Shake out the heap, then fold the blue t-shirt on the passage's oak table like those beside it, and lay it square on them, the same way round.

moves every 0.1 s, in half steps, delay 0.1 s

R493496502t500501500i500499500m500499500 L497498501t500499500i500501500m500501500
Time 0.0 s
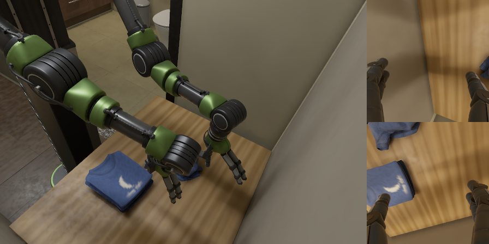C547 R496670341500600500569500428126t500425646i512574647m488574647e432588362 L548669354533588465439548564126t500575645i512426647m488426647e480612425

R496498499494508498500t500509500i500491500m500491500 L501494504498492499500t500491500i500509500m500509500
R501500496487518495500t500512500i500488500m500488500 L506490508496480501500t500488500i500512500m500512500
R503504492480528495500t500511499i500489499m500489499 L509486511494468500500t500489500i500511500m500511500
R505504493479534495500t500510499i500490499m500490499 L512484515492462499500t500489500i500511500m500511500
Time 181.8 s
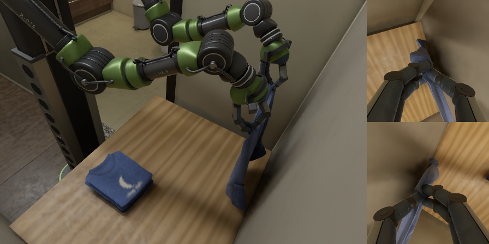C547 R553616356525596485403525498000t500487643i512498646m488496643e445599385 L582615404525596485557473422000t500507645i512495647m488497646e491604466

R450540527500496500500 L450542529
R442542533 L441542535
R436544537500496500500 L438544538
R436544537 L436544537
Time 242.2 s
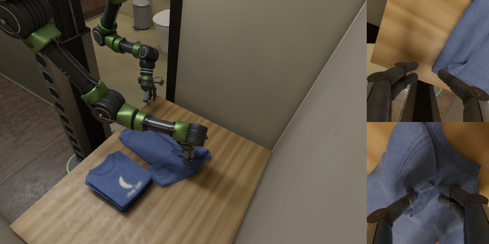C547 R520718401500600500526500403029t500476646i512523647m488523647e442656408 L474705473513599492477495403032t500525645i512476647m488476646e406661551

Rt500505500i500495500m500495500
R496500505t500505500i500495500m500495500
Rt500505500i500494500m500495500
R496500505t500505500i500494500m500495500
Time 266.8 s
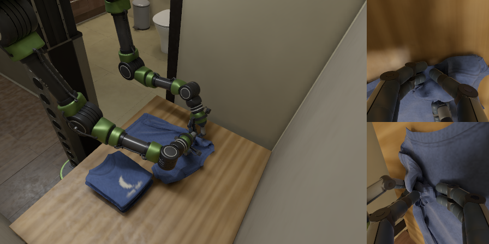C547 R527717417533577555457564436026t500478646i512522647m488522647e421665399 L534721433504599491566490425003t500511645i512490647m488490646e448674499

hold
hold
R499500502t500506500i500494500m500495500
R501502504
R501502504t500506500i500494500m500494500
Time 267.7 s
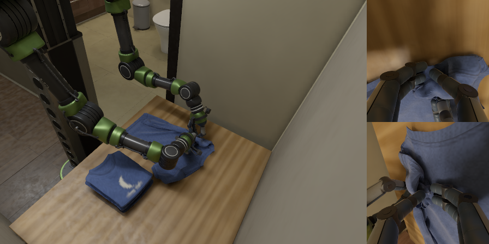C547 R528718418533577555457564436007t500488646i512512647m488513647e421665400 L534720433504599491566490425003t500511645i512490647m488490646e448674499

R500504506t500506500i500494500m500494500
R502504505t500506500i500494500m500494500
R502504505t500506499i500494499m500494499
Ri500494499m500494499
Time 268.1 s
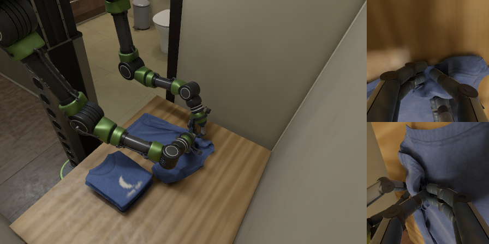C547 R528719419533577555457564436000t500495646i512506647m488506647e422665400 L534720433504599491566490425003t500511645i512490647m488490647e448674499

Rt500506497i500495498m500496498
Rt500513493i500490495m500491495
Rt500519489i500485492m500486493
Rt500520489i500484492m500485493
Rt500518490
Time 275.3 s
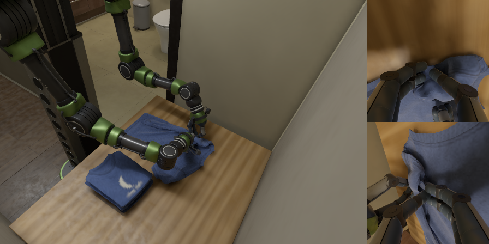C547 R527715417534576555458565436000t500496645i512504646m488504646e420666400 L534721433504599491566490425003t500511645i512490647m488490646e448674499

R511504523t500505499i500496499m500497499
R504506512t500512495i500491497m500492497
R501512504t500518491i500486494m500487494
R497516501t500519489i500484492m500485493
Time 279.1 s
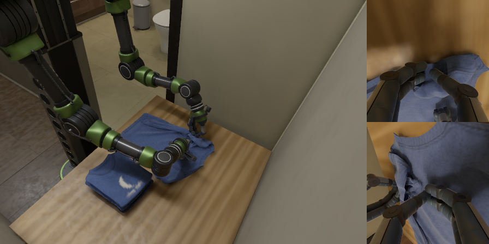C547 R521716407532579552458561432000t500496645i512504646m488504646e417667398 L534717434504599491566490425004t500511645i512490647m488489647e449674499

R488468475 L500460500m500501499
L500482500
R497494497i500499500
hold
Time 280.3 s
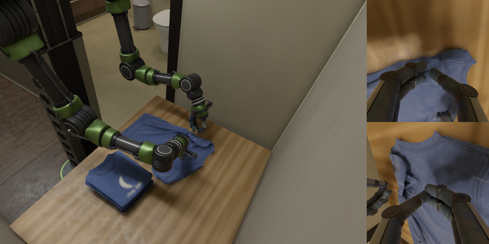C547 R519710402527586544460552424000t500495644i512504646m488503646e417667397 L534709434504599491565490424006t500512645i512489647m488488646e450674499

R489476464479482495500t500480502i500520501m500520501 L445466523501530496500t500517500i500483500m500484500
R487472457477480494500t500477501i500523501m500523501 L421464532501532496500
R489472454475480493500m500517500 L399466541501534496500t500505500
R487476451475480493500 L386468543501534496500
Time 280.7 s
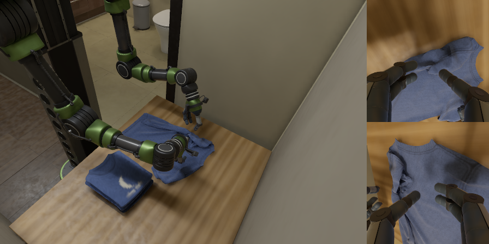C547 R517707396526589537468544416030t500475646i512523647m488523647e418666396 L525704437505599491552489416037t500528645i512473647m488474646e445675502

R489482454472480495500 L379474538501534496500
R488486456474480495500m500501500 L379482532501534496500
R490492461478482497500 L385490521503534497500
R492496463482482498500 L390496513505532498500
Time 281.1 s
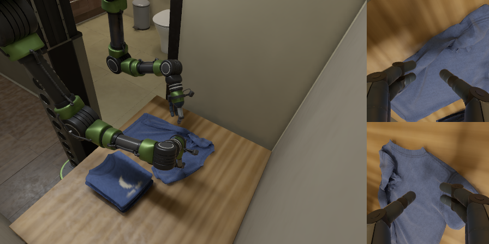C547 R516704387525593525481530407040t500471645i512528647m488528647e420665393 L504700444506599490533489406039t500529645i512472647m488473646e428674513

R492500468484484499500 L389500502505532498500
R493500470484484499500 L384504494505530498500
R493500472485484499500 L377506487505530498500
R492500474485484499500 L373506481505530498500
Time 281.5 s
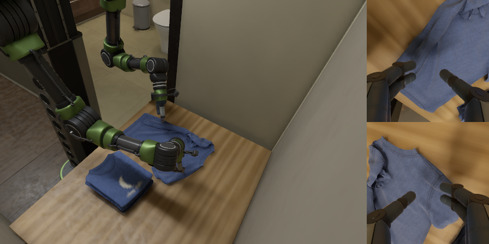C547 R515704382524595519490522403040t500471645i512528647m488528647e422663392 L486701443507599493516492402039t500529645i512472647m488473646e421672523

R493502477485486501500 L377506476505530498500
R495504477485486501500 L385506471503530497500
R496502480485486501500 L399506467503530497500
R497502484485484499500 L413508464503530497500
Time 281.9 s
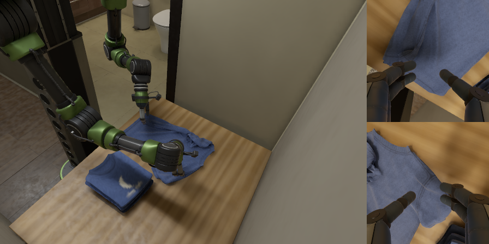C547 R514705378523597513498514401040t500471645i512528647m488528647e424662391 L467702439509599494498494400039t500529645i512472647m488473646e423670533

R496502486485484501500 L425510455505526498500
R496502486486484504500 L430512446504520499500
R498502487487484506500 L436512442504516499500
R498504487489484509500 L439514443504516499500
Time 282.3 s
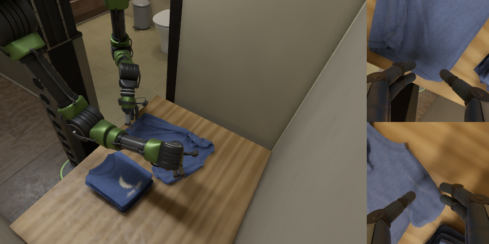C547 R514705376521597508506507400040t500471645i512528647m488528647e425661391 L456703432509599496486497401039t500529645i512472647m488473646e429671532

R499504491489484509500 L449514451504514499500
R498502495490486509500 L460514457504514499500
R499500497491490507500 L474510472
hold
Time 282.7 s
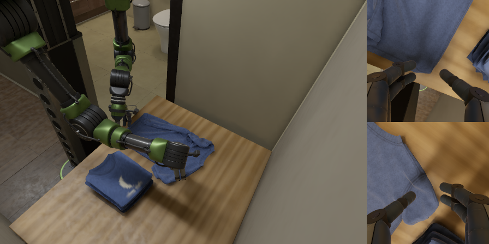C547 R513706374516599504514502401040t500471645i512528647m488528647e428659390 L449706424510599498479500402039t500529645i512472647m488473646e435673525

hold
hold
R497500501
hold
R498508499 L497508497500504500500
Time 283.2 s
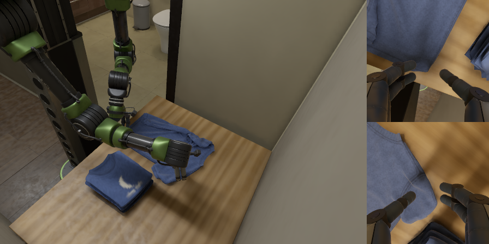C547 R513706374514599502516500401040t500471645i512528647m488528647e430658390 L448706422510600498477500403039t500529645i512472647m488473646e435674523

R498522495497498501500 L495524490499510502500
R497536490495496502500 L494538487499514502500
R497542490493496502500 L494544487499516502500
R496542494493496502500 L495544490499514502500
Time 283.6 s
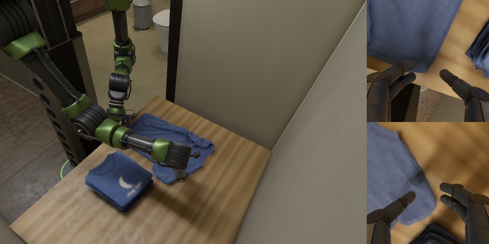C547 R513710373513599501517499401040t500471645i512528647m488528647e430658390 L447710421509600498472500404039t500529645i512472647m488473646e435674523

R497540497 L496542494499510502500
R497538501 L498538499
R497536501 L497536501
R497528501 L499528502
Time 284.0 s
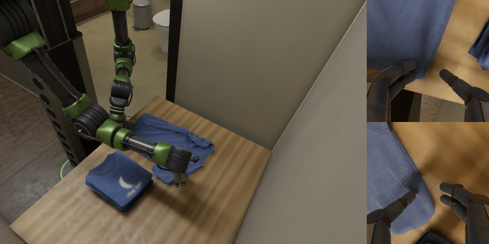C547 R513717372513599499518496402040t500471645i512528647m488528647e430658390 L447717420508600497467500406039t500529645i512472647m488473646e435674523

hold
hold
hold
hold
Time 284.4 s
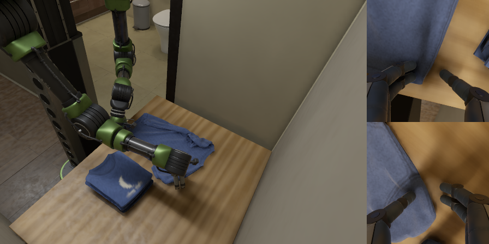C547 R513720372513599498518496402040t500471645i512528647m488528647e430658390 L447720420508600497467500406039t500529645i512472647m488473646e435674523

hold
hold
R499498502
R501498503
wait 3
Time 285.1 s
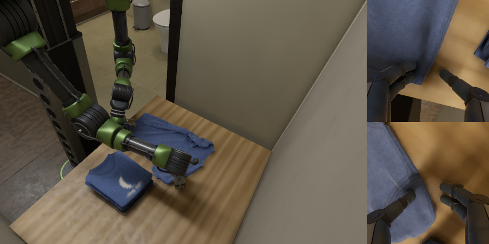C547 R513720372513599498518496402040t500471645i512528647m488528647e430658390 L447720420508600497467500406039t500529645i512472647m488473646e435674523

hold
R498500499
R498502499 L497502501
R500504500
R500504500
R499506502 L500502500
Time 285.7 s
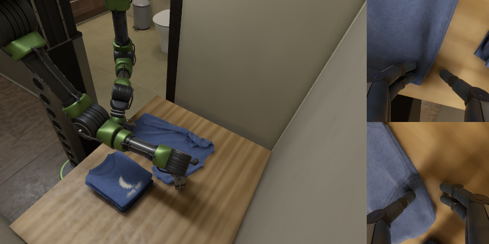C547 R513721372513599498518496402040t500471645i512528647m488528647e431658390 L447721420508600497467500406039t500529645i512472647m488473646e435674523

R499506502t500501500
R499506502
hold
L500502500
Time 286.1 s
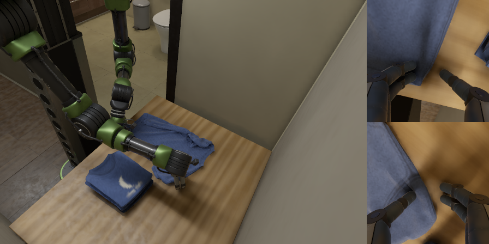C547 R513721372513599499519497402039t500472645i512528647m488528647e431658390 L447721420508600497467500406039t500529645i512472647m488473646e435674523

R498504499
hold
L497502501
Rt500499501
Lm500499501
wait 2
Rt500505501i500494500m500494500 Lt500495500i500505500m500504500
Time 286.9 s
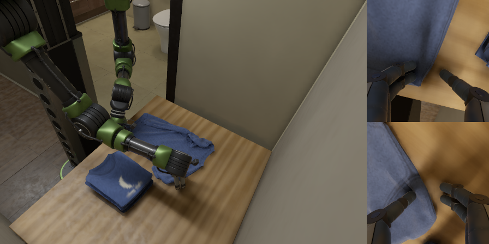C547 R513721372513599499519497402040t500471645i512528647m488528647e431658390 L447721420508600497467500406039t500529645i512472647m488473647e435674523

Rt500505500 Lm500505500
Rt500506500i500494500m500494500 Lt500495500i500505500m500505500
R498504499t500506500i500494500m500494500 Lt500495500i500505500m500505500
Rt500505500i500494500m500494500 Lt500495500i500505500m500505500
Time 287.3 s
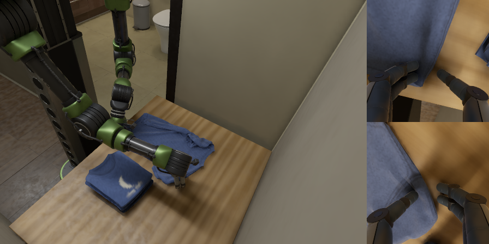C547 R513721372513599499519497402029t500476646i512522647m488522647e431658390 L447721420508600497467500406029t500523645i512477647m488477646e435674523

Rt500505500i500494500m500494500 Lt500495500i500505500m500504500
Rt500505500i500494500m500494500 Lt500495500i500505500m500504500
Rt500505500i500494500m500494500 Lt500495500i500505500m500504500
Rt500505500i500494500m500494500 Lt500495500i500505500m500504501
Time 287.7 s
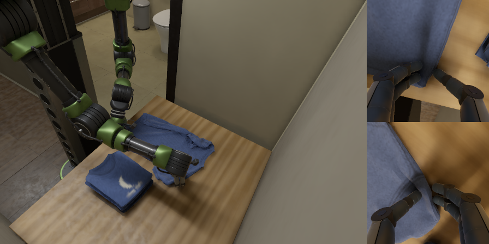C547 R514721372513599499519497402016t500482645i512515647m488515647e431658390 L447721420508600497467500406018t500517645i512483647m488481646e435674523

Rt500505500i500494499m500494499 Lt500495500i500506500m500504501
R498504499t500505500i500494499m500494499 Lt500495500i500506500m500504500
Rt500505500i500494500m500495500 L500502500t500495500i500506500m500505500
Rt500505500i500495500m500495500 Lt500495500i500506500m500505500
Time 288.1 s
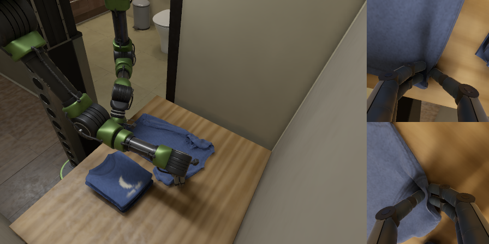C547 R513721372513599499519496402004t500487645i512508646m488508646e431658390 L447721420508600497467500406006t500511646i512489647m488486646e435674523

R498504499t500504500i500495500m500495500 Lt500495500i500506500m500505500
Rt500505500i500494500m500495500 Lt500495500i500506499m500505500
Rt500499500m500494500 Lt500495500i500507499m500505500
Rt500507497i500494497m500494497 L498504499t500494499m500505500
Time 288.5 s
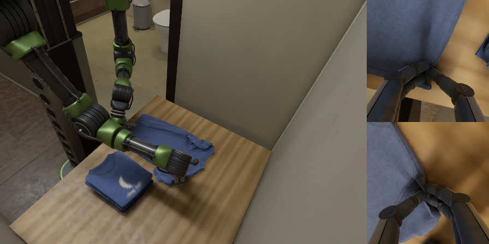C547 R514721372513599499519496402000t500490646i512504648m488505648e431658390 L447721420508600497467500406000t500507646i512493648m488491646e435674523

Rt500515493i500488494m500488494 Lt500498499i500504499m500505500
Rt500522489i500484491m500484491 L498502499i500503498m500505500
Rm500485492 Lt500492496i500508496m500504498
Lt500484493i500513494m500508496
Lt500478488i500518491m500513493
Lt500478488i500519491m500514493
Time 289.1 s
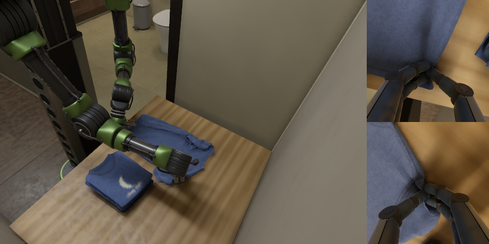C547 R514721372513599499519496402000t500491645i512503647m488503646e431658390 L447721420508600497467500406000t500506646i512494648m488494646e435674523

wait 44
R499494502497508501500 L499494502497502503500
R499484504496514501500 L501488504494502504500
R502474507495520502500 L500482506492502506500
R503468510495522502500t500515493i500488494m500490495 L502480507491502507500
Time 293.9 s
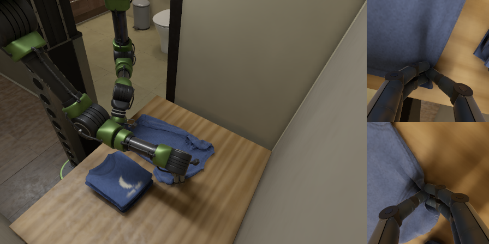C547 R514720372512599497514495401000t500491645i512503647m488502646e430658390 L447720420506600495466497406000t500506646i512494648m488495646e434674524

R504468514494522504500t500510496i500492496m500494497 L503480510491504507500
R505470517494522504500 L503482510491504507500
R509472518495522502500 L505484510491504507500
R511474518493522502500 L505484510491504507500
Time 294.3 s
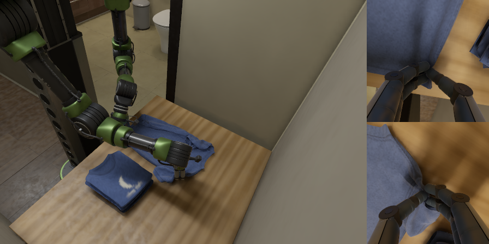C547 R515715375509599492500492400000t500491645i512503647m488502646e429659393 L447717421501599489464490407000t500506646i512494648m488495646e432673527

R510476520491524501500 L506484513489504507500
R513476524489526502500 L507486517489504507500
R515476531487530502500 L510486520487502506500
R517476536486532504500 L511488523487502508500
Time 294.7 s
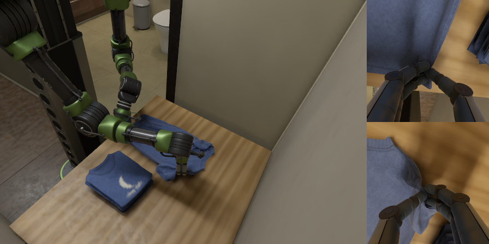C547 R517711377506599486488487402000t500491645i512503647m488502646e429660395 L449715423497599484463484408000t500506646i512494648m488495646e430672529

R520478539486532504500 L514490526487504508500
R522480539486530504500 L514490526487504508500
R524484540487530502500 L514492526487504506500
R524488540485530501500 L513494524487502506500
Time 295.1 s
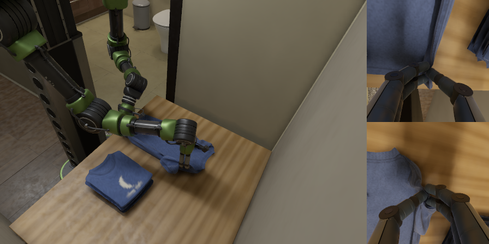C547 R520708383501597478471479407000t500491645i512503647m488502646e431660399 L451713427492597477462476411000t500505646i512494648m488495646e425671533

R522494539485530499500 L513496524487502506500
R520498539485528499500 L511500523487504506500
R519504536486528497500 L511502523487504506500
R519506536484526497500 L512504521485504506500
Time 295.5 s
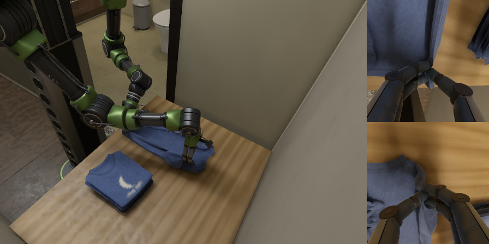C547 R524707390496595469455471416000t500491645i512503647m488502646e434658404 L453712431488594469462467414000t500505646i512494648m488495646e418669535

R518508534484526497500 L512506521487502506500
R518510534484526499500 L510504520487502506500
R517512531484526497500 L508506520487504506500
R517512529484526497500 L509506518487504506500
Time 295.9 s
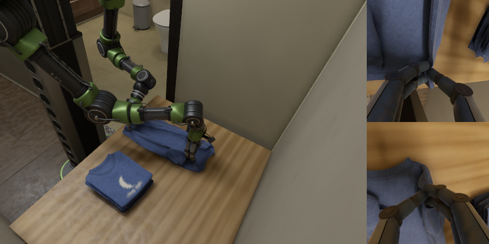C547 R527709395492592462444465425000t500491645i512503647m488502646e435658408 L455713434484592463462460417000t500505646i512494648m488495646e414668534

R514514528486524497500 L509508516487502506500
R512514525486520497500 L507508515487502506500
R511514523489518496500 L506508513490502505500
R512516521487516495500 L506508513490502505500
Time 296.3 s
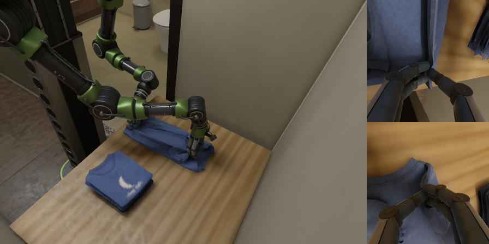C547 R530711399487589456433459438000t500491645i512503647m488502646e439655412 L457715437480587456462452421000t500505646i512494648m488495646e409667531

R511518518489516496500 L505508510490502505500
R509520518487516495500 L505510510490502505500
R507520517489516496500 L505512510490502505500
R506520515488516498500 L503512510490502505500
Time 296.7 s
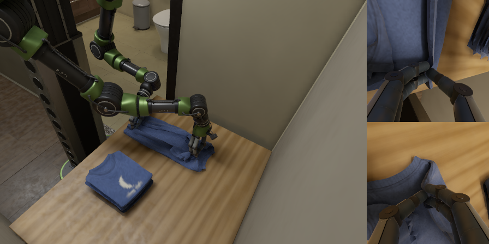C547 R532715402484586451427456447000t500491645i512503647m488502646e442653415 L458716439477584451463446425000t500505646i512494648m488495646e407667528

R505514510
R502506505494506498500 L499504502
hold
hold
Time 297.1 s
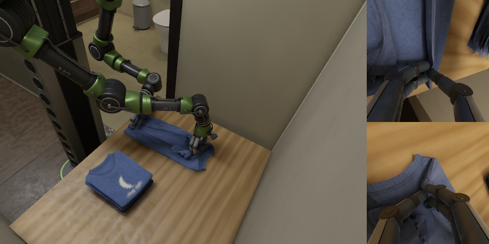C547 R533717403482584449424455453000t500491645i512503647m488502646e444651417 L458717439475582449463443426000t500505646i512494648m488495646e406668526

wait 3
R496500499
L497500501
hold
hold
L496500499
hold
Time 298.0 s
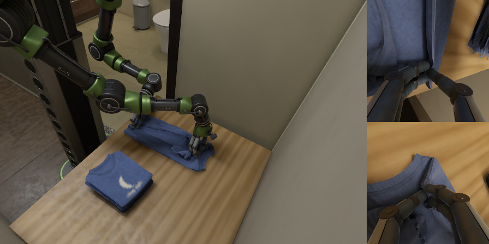C547 R532717403483584448424455453000t500491645i512503647m488502646e443651417 L458717439475582449463443426000t500505646i512494648m488495646e406668526

hold
R497498501 L502500507
L504500512
R499498504 L507498517
R499500504 L509498518
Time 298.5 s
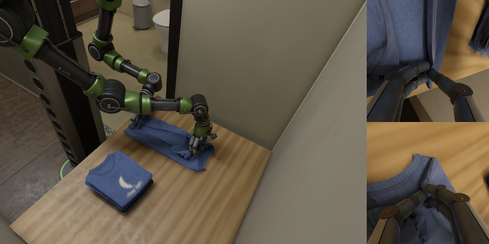C547 R532717404483584448424455453000t500491645i512503647m488502646e443651417 L459717440475582449463443426000t500505646i512494648m488495646e406668526

R501500504 L509498518
L509500518
R499498504
hold
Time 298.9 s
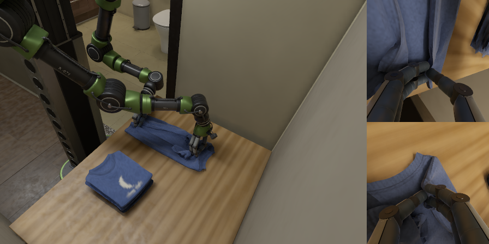C547 R533717404482584448424455453000t500491645i512503647m488502646e444651417 L461717444475582449463443426000t500505646i512494648m488495646e404668523

L499498502
R498498499
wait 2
R498496499t500509496i500493497m500494498 L498498499t500480489i500518491m500512494
Rt500502498i500501498m500503499 L498496499t500492494i500507495m500503497
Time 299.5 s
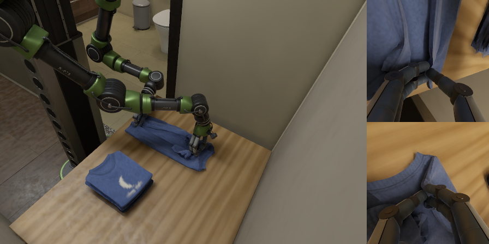C547 R533717404482584448424455453000t500491645i512503647m488502646e444651417 L461717444475582449463443426000t500505646i512494648m488495646e404668523

R498494499t500491500i500513500m500514501 Lt500509499i500491499m500490500
Rt500485500i500520500m500520500 L498494499t500519500i500483499m500482501
R498494499t500485501i500518501m500518501 Lt500521501i500481500m500481501
R498494499t500492500 L496494501t500513501i500488501m500489501
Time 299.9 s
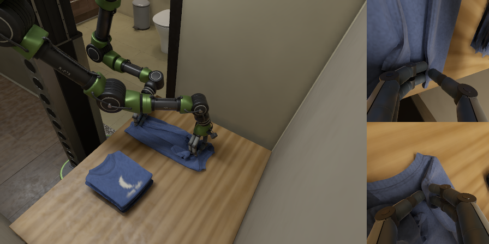C547 R533716404483584448424455453013t500483645i512513646m488513647e444651417 L461717444475582449463443426009t500513645i512487646m488487646e404668523

R498494499t500497500i500504500 Lt500504500i500495500m500496500
R496494499m500501500 L497494501i500499500
L498496499
hold
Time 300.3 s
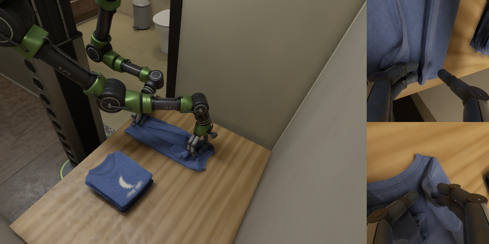C547 R533716404483584448424455453031t500475645i512524647m488524647e444651417 L461716444475582449463443426032t500525646i512476647m488476647e404668523

hold
R507476509510500497500t500496500i500504500m500504500 L503480510510494495500t500504500i500496500m500496500
R515456518517500493500 L505460521520490490500
R515440518524500491500 L507450528528486486500
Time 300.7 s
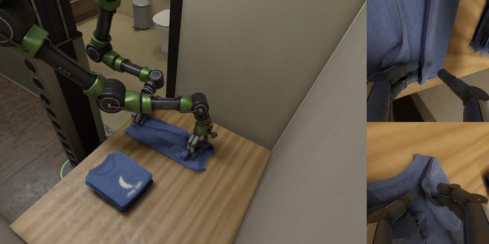C547 R533715405483584449424456452033t500474645i512524647m488524647e443651417 L461715444476583450464444426033t500526646i512475647m488475646e404667523

R504436514525500490500 L506452532530484487500
R486440504525500490500 L507462530527480488500
R465444498523500489500 L505472527525478490500
R439446494521500488500 L502480526522476491500
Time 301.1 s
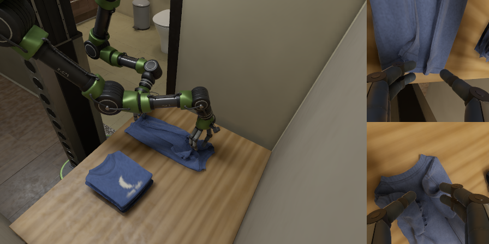C547 R534704407488592463422468446039t500471645i512527647m488528647e439655414 L463708450487592463468461414040t500529646i512472647m488472647e399665528

R412448491521498488500 L500484525522476493500
R393456492519498488500 L500488525522474493500
R383466496518498489500 L500490523520476492500
R388480499518500491500 L501494522517478495500
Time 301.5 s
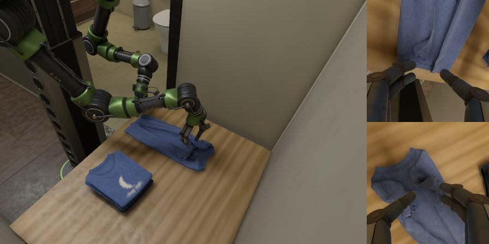C547 R523697407495596472420479443039t500471645i512527647m488528647e428662412 L464706454494596472478472407040t500529646i512472647m488472647e397663531

R399490505517500495500 L504496520514480496500
R403496511514500496500 L504498520513482498500
R401498517513500498500 L505500521513484500500
R395498523514500496500 L505500521511484499500
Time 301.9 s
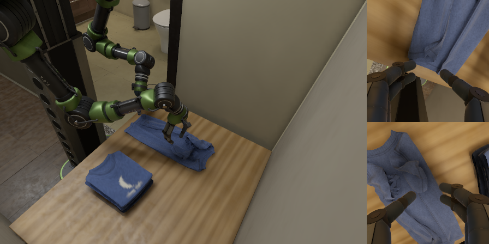C547 R506695407500598482420489441039t500471645i512527647m488528647e412670411 L464705458499598481489481403040t500529646i512472647m488472647e397661535

R389498527514500496500 L504500520511484499500
R388498529514500496500 L504498518511484499500
R390498532513500498500 L502498518511484499500
R398500532513500498500 L504498514511484499500
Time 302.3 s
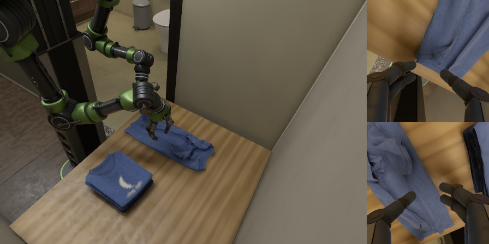C547 R487695412503599490420496440039t500471645i512527647m488528647e391675411 L466705461501599487499487401040t500529646i512472647m488472647e396660537

R405500535513500498500 L502500511511484499500
R410504539511502499500 L501500509511484499500
R412508541508504501500 L502500507508484501500
R413516544505506504500 L500500506506484500500
